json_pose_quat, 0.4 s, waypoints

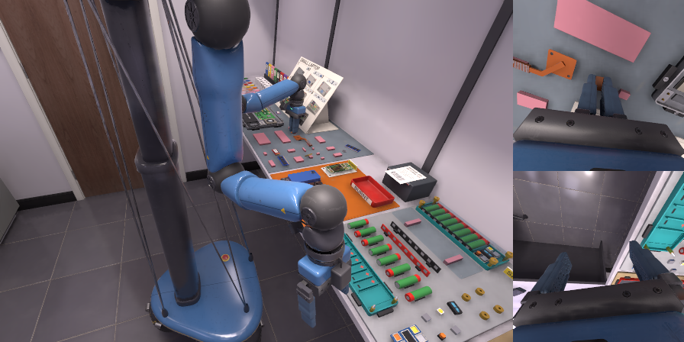R 241 -532 88, 12 -23 -97, 89 46 0, 94. L 466 325 22, 0 -7 -100, -31 95 -7, 12. Base. Camera 33 -763 602, 18 79 -59, 98 -21 3
{"right": {"position": [0.241, -0.532, 0.088], "rotation": [0.109, 0.518, 0.846, -0.067], "gripper": 0.094}, "left": {"position": [0.466, 0.325, 0.022], "rotation": [0.006, 0.159, -0.987, 0.036], "gripper": 0.012}, "base": [0.000, 0.000, 0.000]}

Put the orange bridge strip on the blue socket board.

{"right": {"position": [0.240, -0.532, 0.088]}, "left": {"position": [0.462, 0.336, 0.047], "rotation": [0.007, 0.128, -0.991, 0.027], "gripper": 0.010}}
